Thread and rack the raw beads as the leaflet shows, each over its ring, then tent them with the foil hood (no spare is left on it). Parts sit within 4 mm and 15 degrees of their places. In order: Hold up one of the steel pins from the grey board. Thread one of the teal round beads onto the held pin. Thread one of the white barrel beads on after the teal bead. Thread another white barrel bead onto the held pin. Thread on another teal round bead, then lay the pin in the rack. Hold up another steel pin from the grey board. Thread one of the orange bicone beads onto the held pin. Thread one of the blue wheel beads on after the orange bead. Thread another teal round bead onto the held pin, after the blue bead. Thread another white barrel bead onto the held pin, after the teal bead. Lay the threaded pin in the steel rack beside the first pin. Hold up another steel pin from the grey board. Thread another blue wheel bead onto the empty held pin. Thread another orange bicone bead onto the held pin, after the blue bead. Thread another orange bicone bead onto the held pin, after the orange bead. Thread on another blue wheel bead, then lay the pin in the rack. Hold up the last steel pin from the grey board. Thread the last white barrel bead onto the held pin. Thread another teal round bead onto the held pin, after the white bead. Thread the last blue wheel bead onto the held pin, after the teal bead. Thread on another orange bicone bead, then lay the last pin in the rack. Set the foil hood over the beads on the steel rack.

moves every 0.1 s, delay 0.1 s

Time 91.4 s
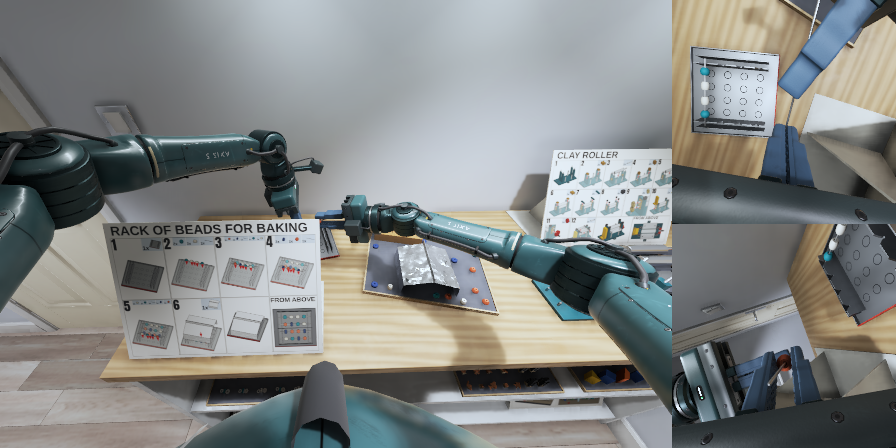C541 R483596370408525530522597487016e587567302 L476601367520598502511500401001e420531307

R490503499
hold
R500500500
hold
R500499500500500500509
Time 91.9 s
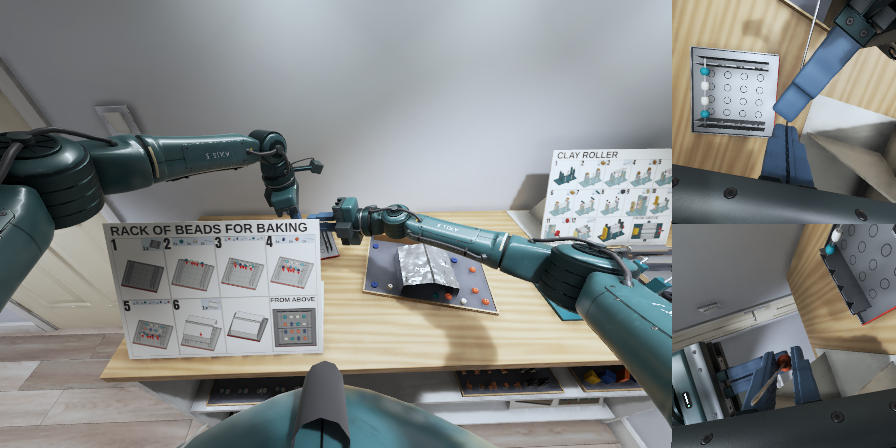C541 R481597370408525530522597487016e585567302 L475601367520598502511500401001e420531307

hold
R500500500
hold
R501500499
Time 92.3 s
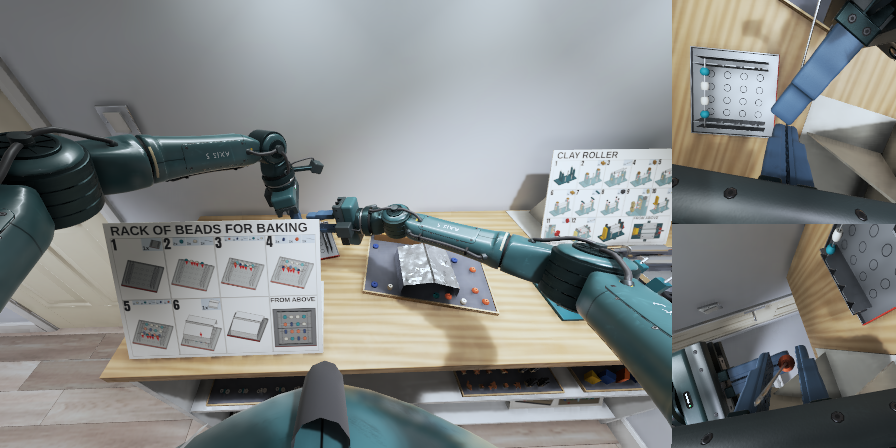C541 R481597370408525530522597487025e585567302 L476601367520598502511500401001e420531307

R509498497
R520495496501500498500
R535491494502499491500
R546488492502499485500
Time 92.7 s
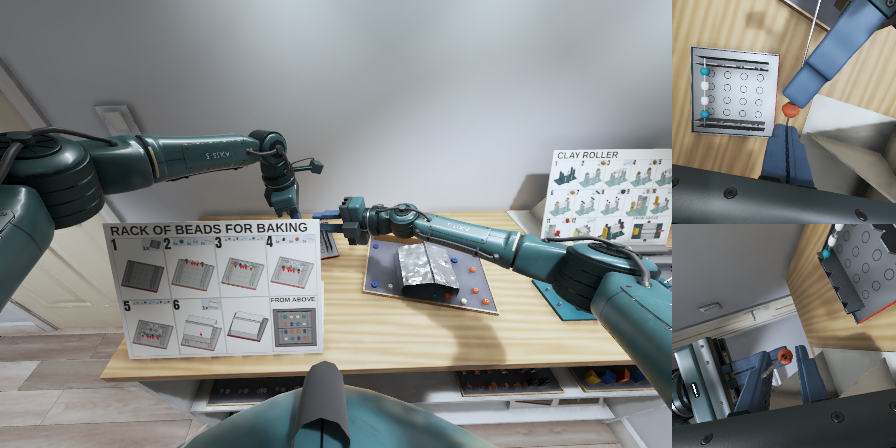C541 R489595368410530530528595489025e592562301 L476601367520598502511500401001e420531307

R553489494503499482500
R556492497503498481500
R556495501503498480500
R556497503503498480500
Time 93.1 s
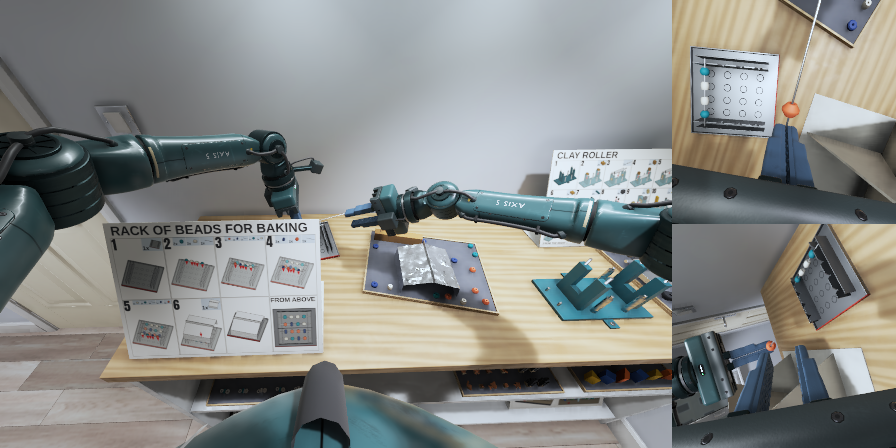C541 R511591366420551531552585494025e605542296 L476601367520598502511500401001e420531307

R557498504503498480500
R557498505503498480500e512473488
R555501505503498480500e509475489
R553506504503498480500e507483491
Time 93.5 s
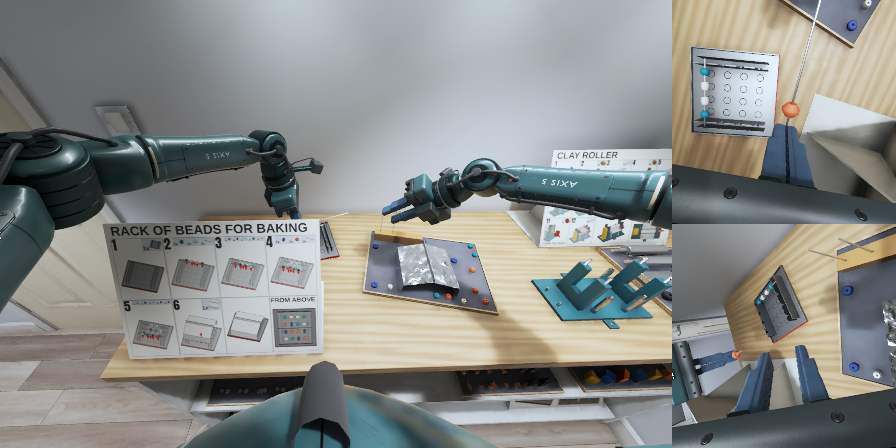C541 R535591368437570532574567499025e611531291 L475601367520598502511500401001e420531307

R551516504503498480500e505489493
R548523504503498480500e503495496
R545529503503498480500e502498497
R544533503503499480500
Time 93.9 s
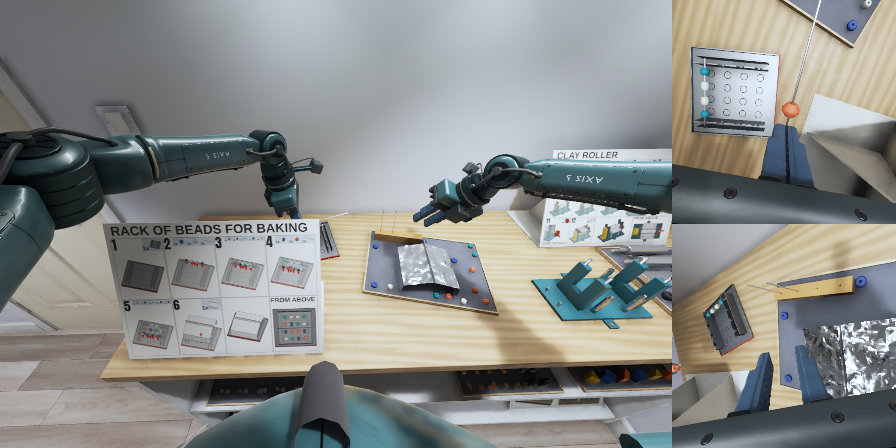C541 R556599370458584534590543504025e613529288 L476601367520598502511500401001e420531307

R544533504503499481500e501507500
R544533503503498481500e503512498
R544534502503498481500e503515498
R541532503504498481500e502516499
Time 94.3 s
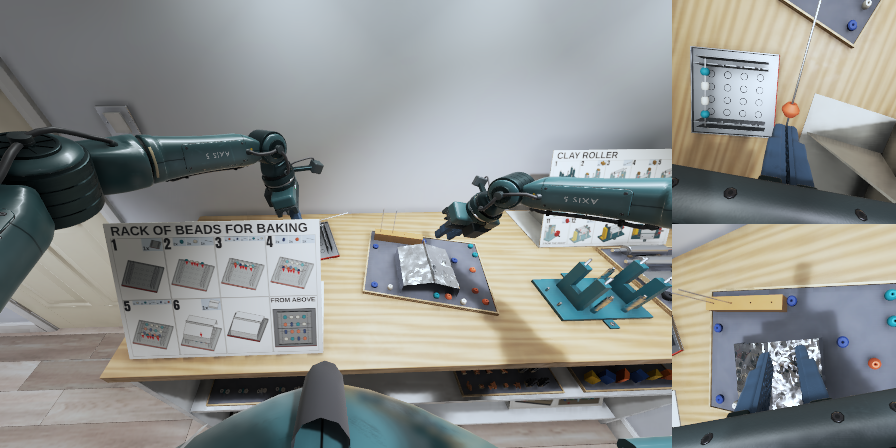C541 R574614371482591538598516508025e614533288 L475601367520598502511500401001e420531307

R531525503503499485500e500514501
R521518502502500491500e498508503
R510510501501500496500
hold
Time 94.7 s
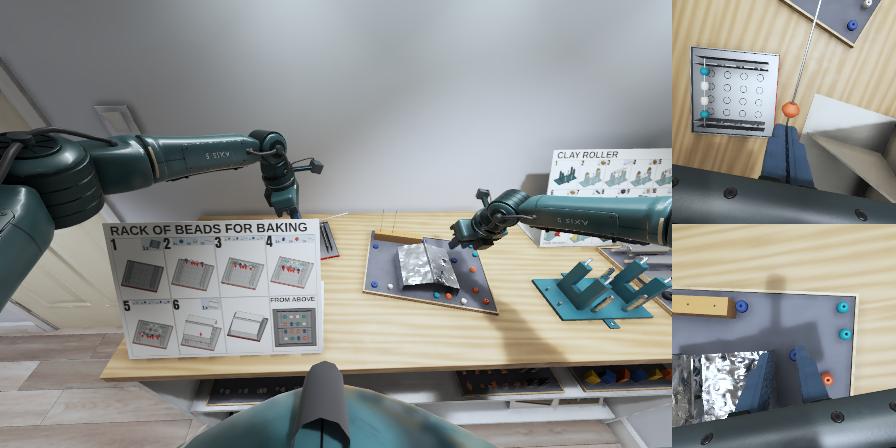C541 R584622372496591541600500509025e613537289 L476601367520598502511500401001e420531307

hold
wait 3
R499500500
hold
hold
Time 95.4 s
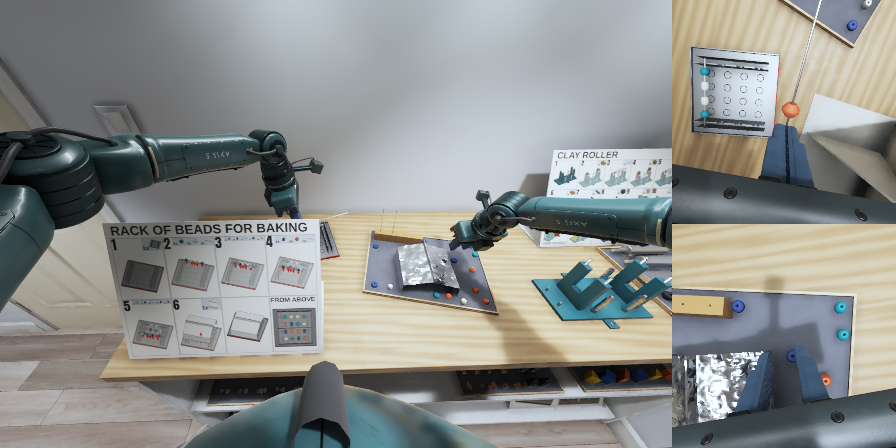C541 R584622372496591541600500509025e613537289 L476601367520598502511500401001e420531307

hold
R503508501
R505517501
R504524500
R502526500
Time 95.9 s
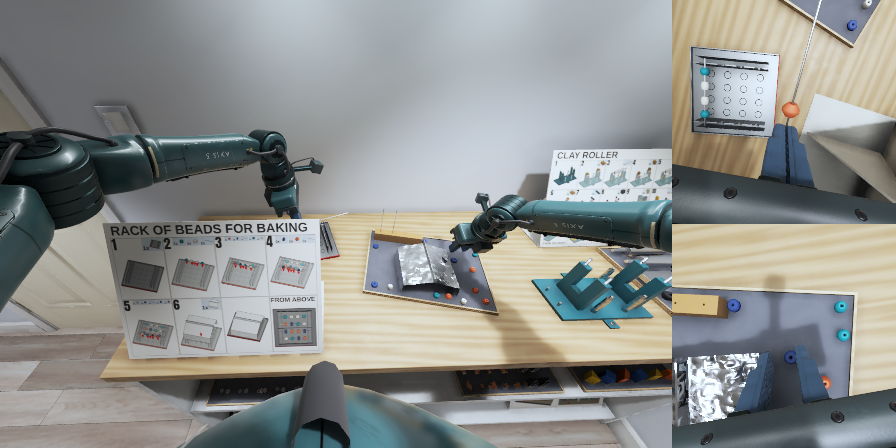C541 R585627372496591541600501509025e612540290 L476601367520598502511500401001e420531307

R500523500
R500517500
R500508500
hold
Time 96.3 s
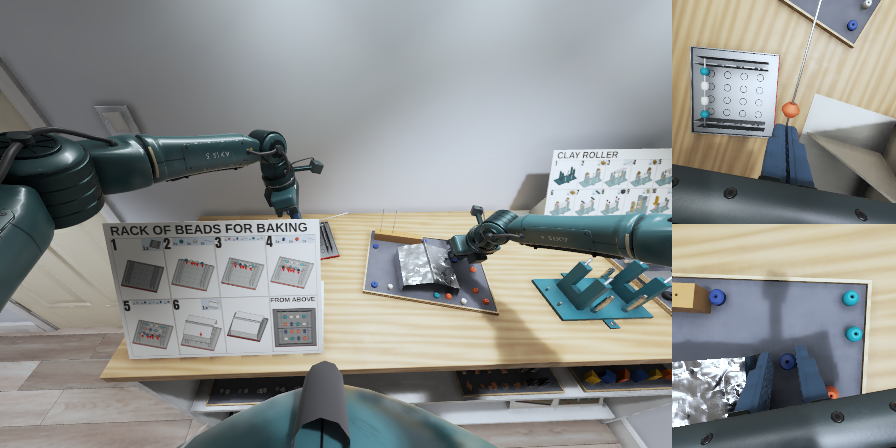C541 R585636372496591541600500509025e610544292 L476601367520598502511500401001e420531307

R500500500
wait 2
R501500500
R502500500
hold
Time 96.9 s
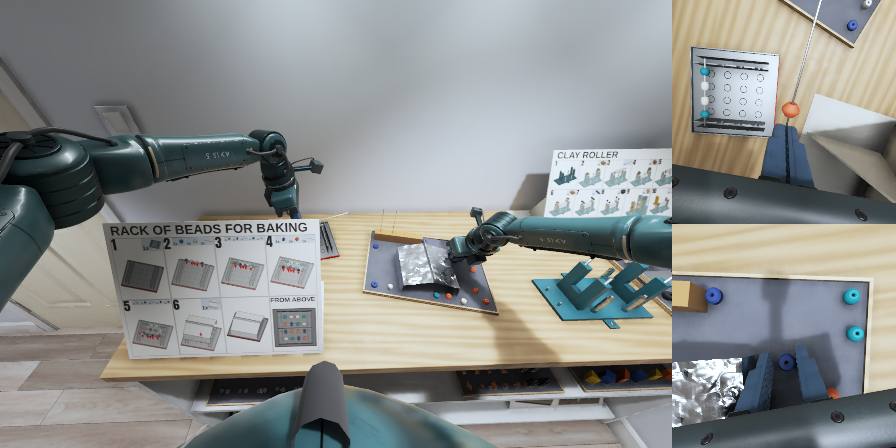C541 R586636372496591541600500509025e610544292 L476601367520598502511500401001e420531307

hold
hold
R500500500500500499490
hold
hold
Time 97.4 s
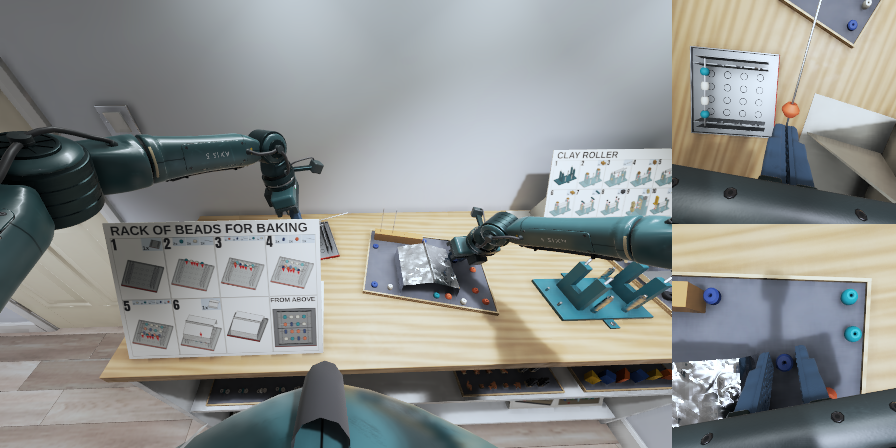C541 R586636372497591541600500509018e610544292 L476601367520598502511500401001e420531307

hold
R500496500500500500496
R500488500500500501500
R496476500499500504500
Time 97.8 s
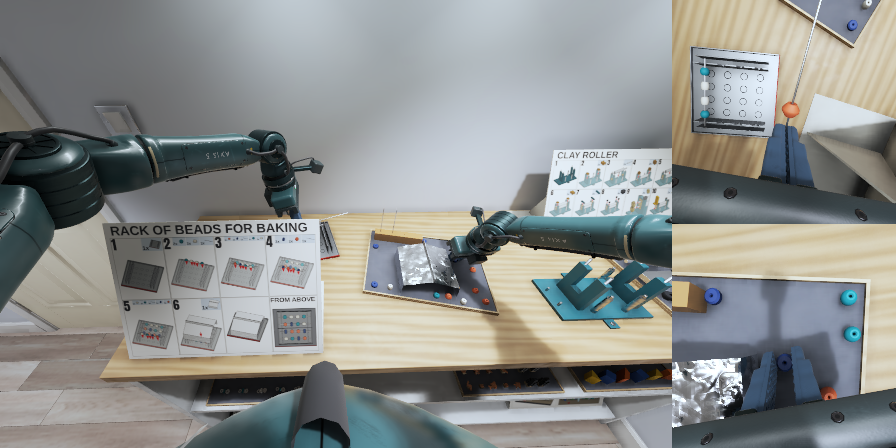C541 R586634372496591541600500509017e611543291 L476601367520598502511500401001e420531307

R490463499498501509500
R484455500498501513500
R480454500497501516500
R478455499496502518500e507490490
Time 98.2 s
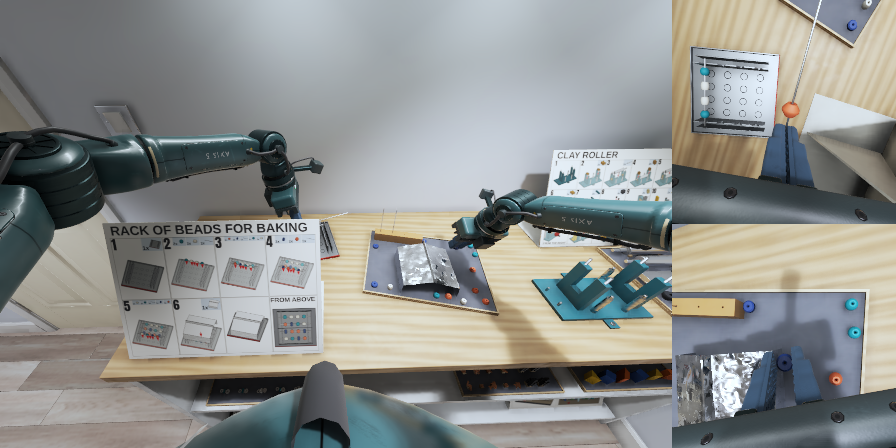C541 R580616372481590538598517508017e616538286 L476601367520598502511500401001e420531307

R478455499496502518500e506491492
R479454500497502518500e505492493
R479454500497502518500
R478455500497501519500
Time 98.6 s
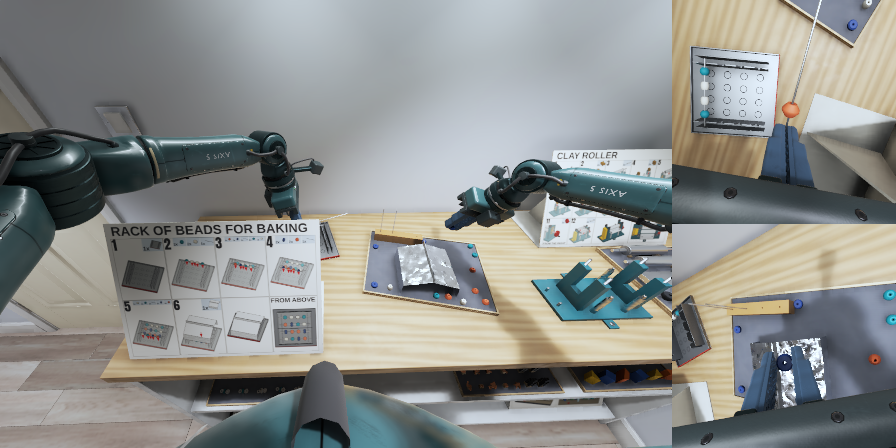C541 R571596372459584535590543503017e618535283 L476601367520598502511500401001e420531307

R476458499497501519500
R473466499497502518500
R467478499497502518500
R459491499497501518500
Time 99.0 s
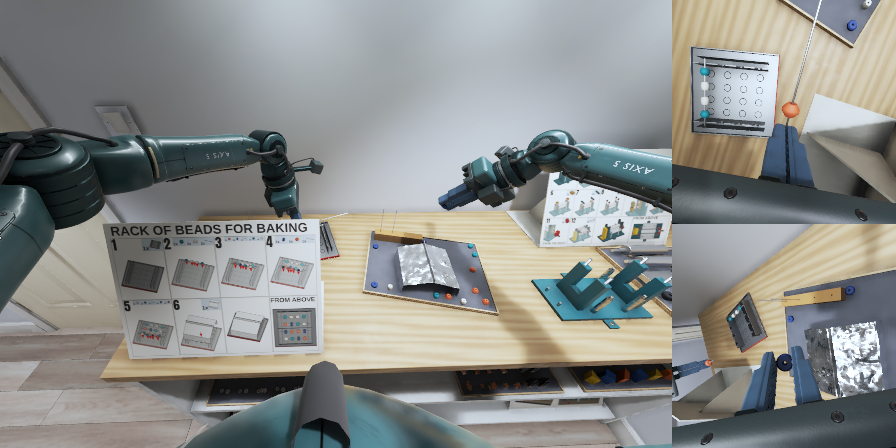C541 R559582371438572532576565499017e618535283 L476601367520598502511500401001e420531307

R453502498497502518500
R450508498497502518500
R450511498497502518500
R450510498498501518500e489520511
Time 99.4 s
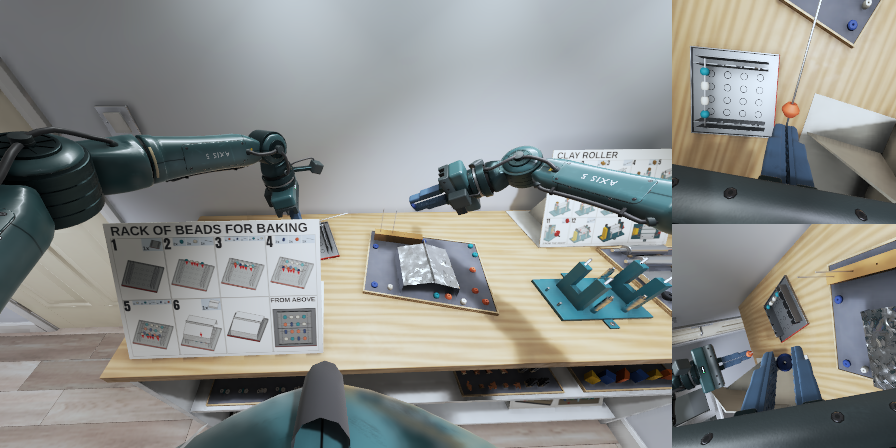C541 R539584370422555531556583494017e615542287 L476601367520598502511500401001e420531307

R450510498498502518500
R450510498497502518500
R450510497497502518500
R458508498498502515500
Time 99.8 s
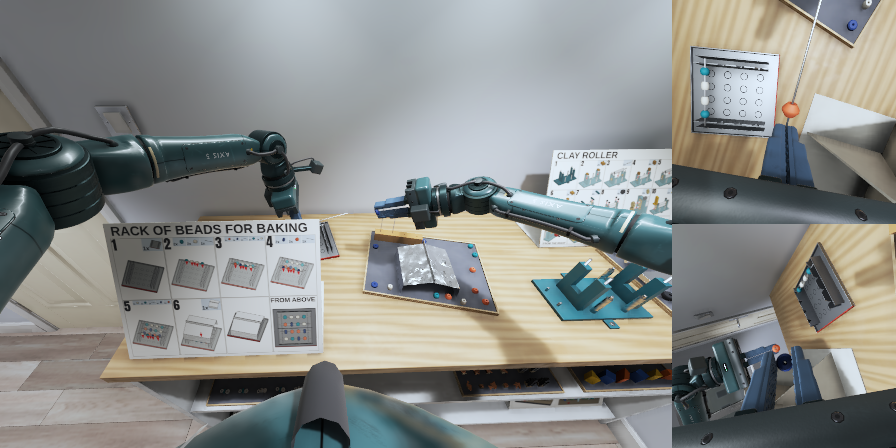C541 R517588369411534531532594489017e608553292 L475601367520598502511500401001e420531307

R471506498499501511500
R484503499499500507500
R493502499
hold
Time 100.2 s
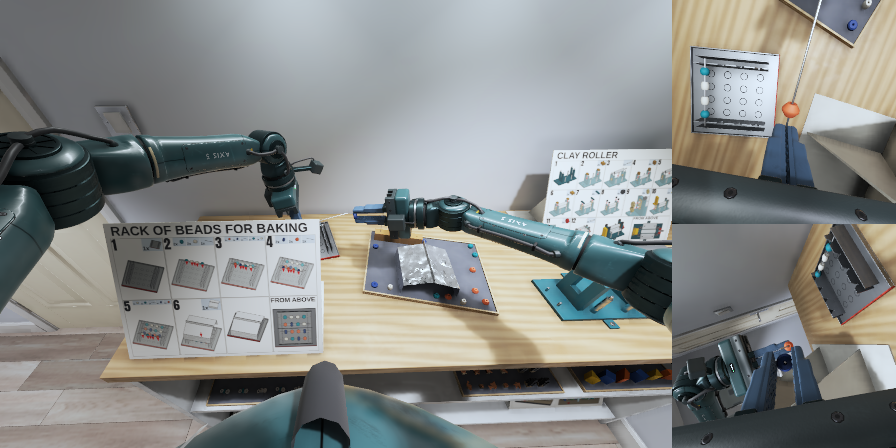C541 R509590369408524531521597487017e604561293 L476601367520598502511500401001e420531307

hold
R499500503500500499500
R498499506500500498500
R498499508500500498500
R498500508500500498500
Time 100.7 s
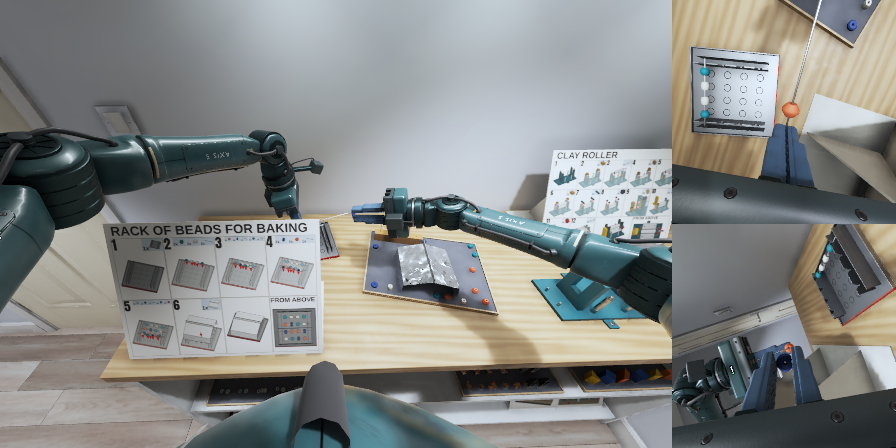C541 R508590370408526531523596487017e603560295 L476601367520598502511500401001e420531307

R497500505
R496500502
R495501500
R493502500
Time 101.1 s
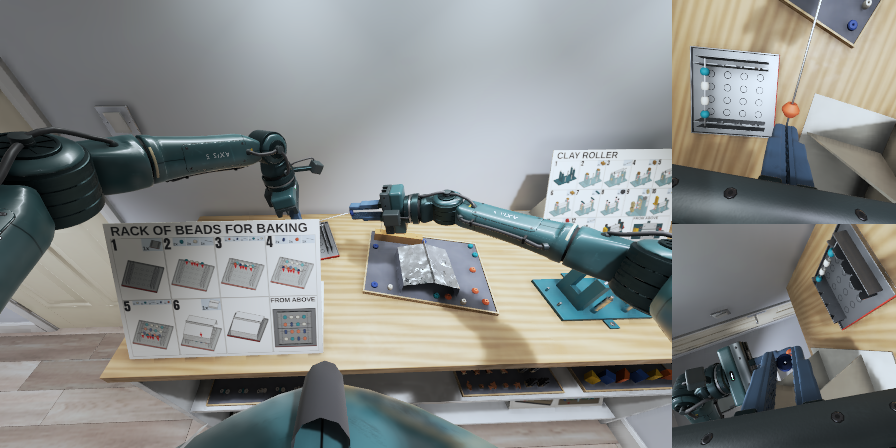C541 R507590372409527531524596487017e601559296 L476601367520598502511500401001e420531307

R491503499
R488503499
R482504498
R477506498
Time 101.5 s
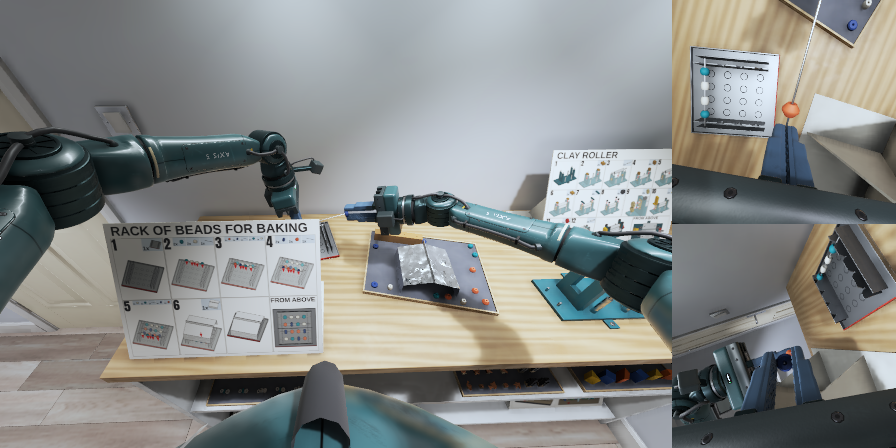C541 R502591372409527531524596487017e598560298 L475601367520598502511500401001e420531307

R473507497501500500500
R472507497
R475506497
R481504498
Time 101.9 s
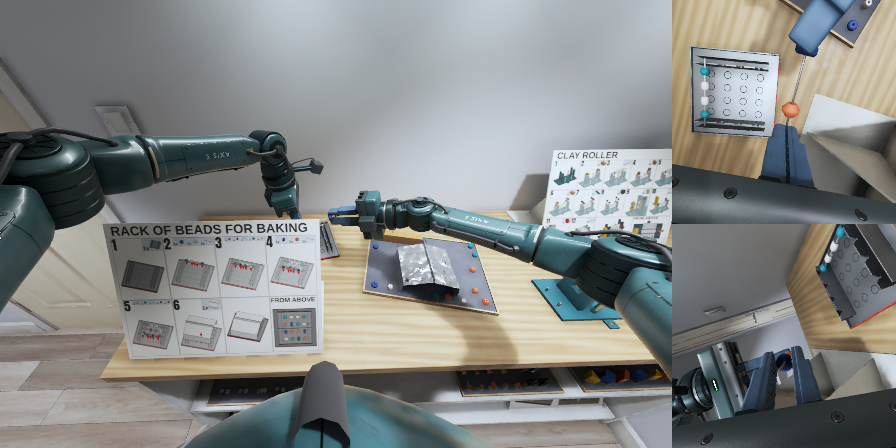C541 R491594371409527531524596488017e592562301 L476601367520598502511500401001e420531307

R490502499
R497501500
hold
hold
R500499500500500500510
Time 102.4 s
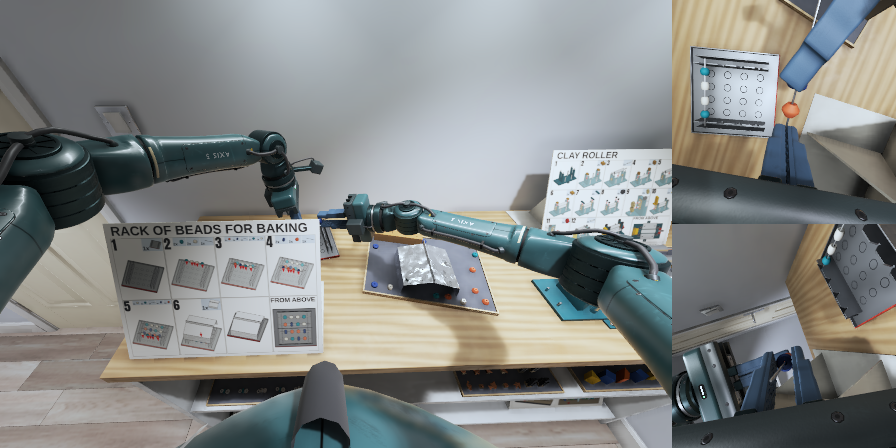C541 R487595370409527531524596488017e590563302 L476601367520598502511500401001e420531307

R500499500500500500506
R501499499
R508498497
R518495493500500498500
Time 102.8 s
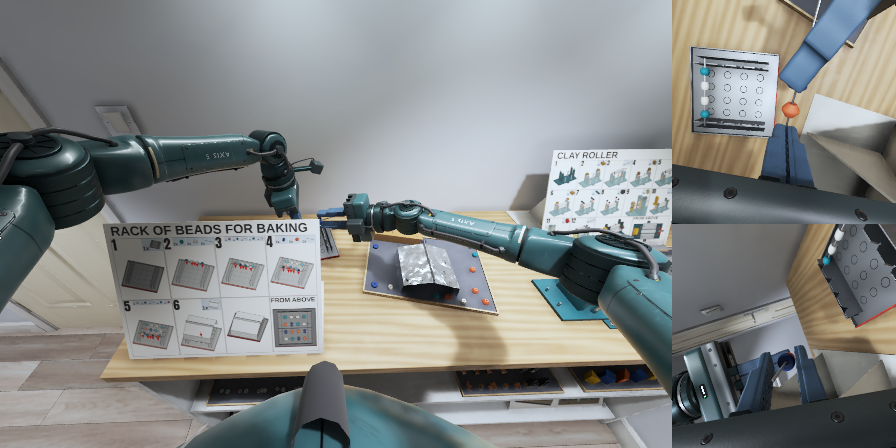C541 R488595370409527531524596488023e591562301 L476601367520598502511500401001e420531307

R532492486500501492500
R542492481499501486500
R549499488499500483500
R552509499499500482500
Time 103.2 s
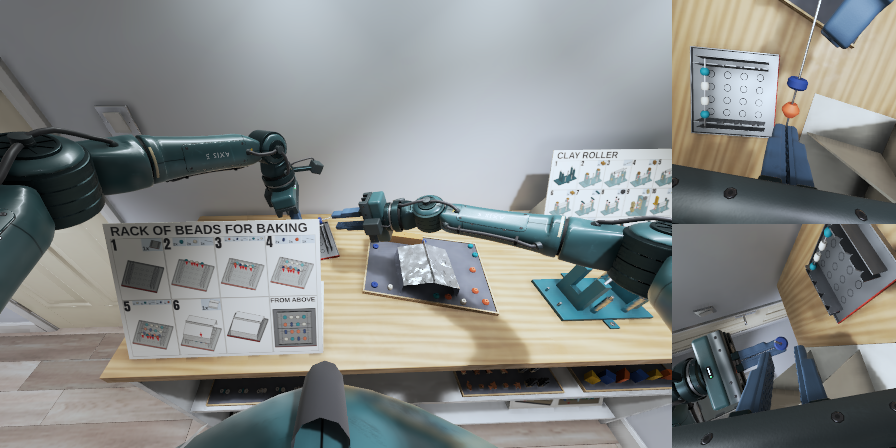C541 R502592364414539532537592487023e604547297 L475601367520598502511500401001e420531307

R553516508499500482500
R553519512499500482500e507476496
R552519513499500482500
R552518513499500482500
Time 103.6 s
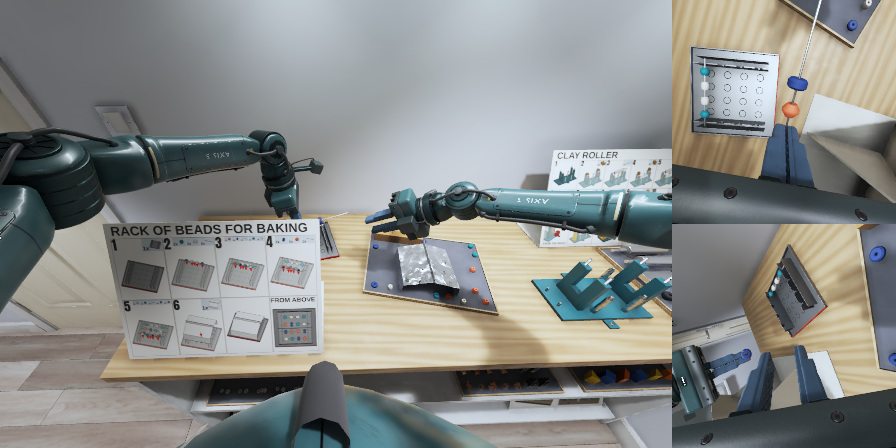C541 R524599367427560532559579486023e607537295 L475602367520598502511500401001e420531307

R552519512499501483500
R552519512499501483500
R552519512500500482500
R551518513500500482500
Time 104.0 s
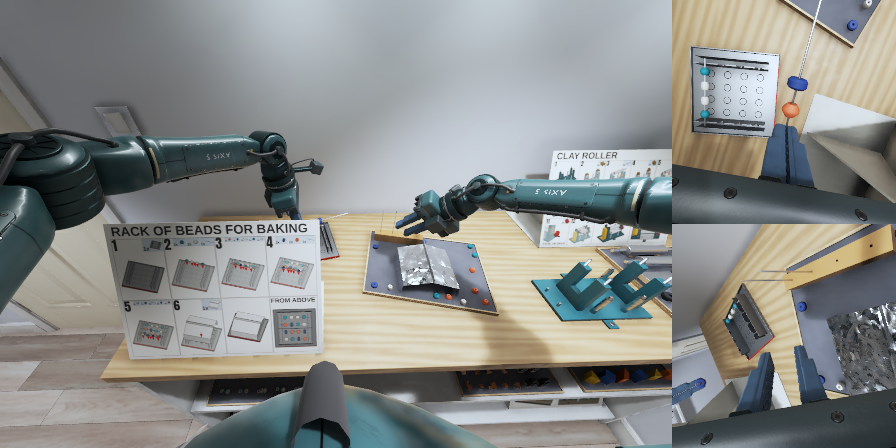C541 R546607373444577532577562485023e608533294 L475602367520598502511500401001e420531307

R551518512499501483500
R551518512499501483500e496504504
R551517512500500482500e498511503
R551518512500500482500e495511506
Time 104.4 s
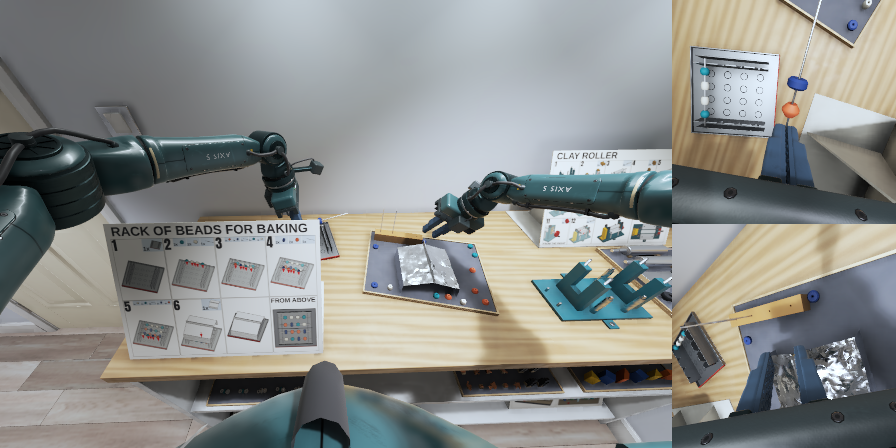C541 R568614378466589531590540484023e607535295 L476601367520598502511500401001e420531307

R552517513499501482500
R551517513499501483500e490512508 Le500500500
R551517512500500483500
R549517511500500483500
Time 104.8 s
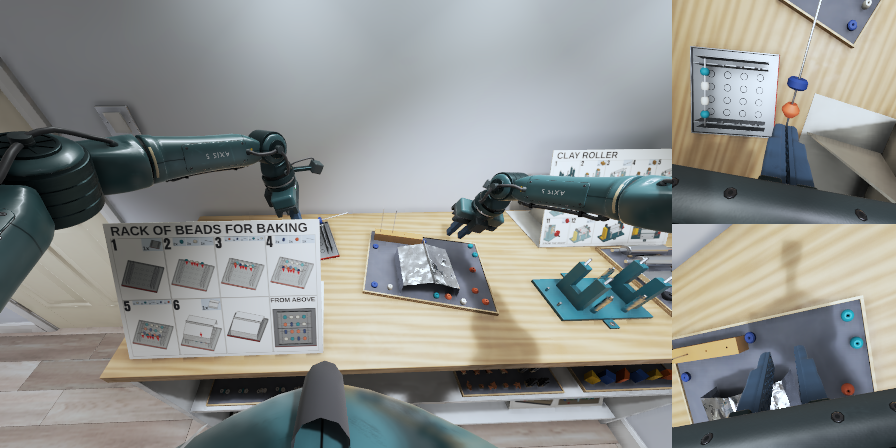C541 R590621383489595530597517483023e603540299 L476601367520598502511500401001e420531307

R537514509500500487500
R523511506500500492500
R511507503500500496500
hold
